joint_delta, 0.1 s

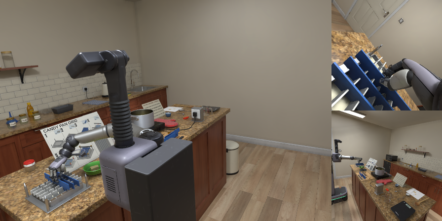R joints 91 29 77 67 -38 -57 -77, 557 9 80, 2 18 -98, -9 98 18, 0, tips 13 34 104, 19 44 105, 6 43 104, -9 36 47. Torso joints 828. Base. Camera -494 485 657, 58 -78 -26, -81 -58 -8

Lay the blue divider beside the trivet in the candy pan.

R494489500478506486497501t504527485i497483491m498487492r500500500 B500500500
